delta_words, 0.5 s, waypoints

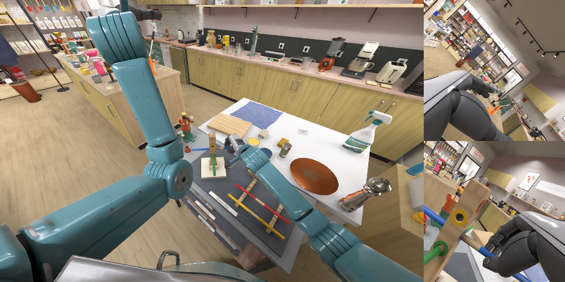R 77 494 469, -23 87 43, -9 -46 88, 6, tips 13 36 124, 23 57 125, 6 57 125. L -196 16 496, 27 -5 96, 96 0 -27, 96, tips 15 12 123, 21 -106 124, 4 -106 125. Base. Camera 672, 0 69 72, 100 0 0

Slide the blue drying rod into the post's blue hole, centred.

R left 29 near 1 tipaway 0 close 6t503512496i499494498m500494497 L right 0 B499500500
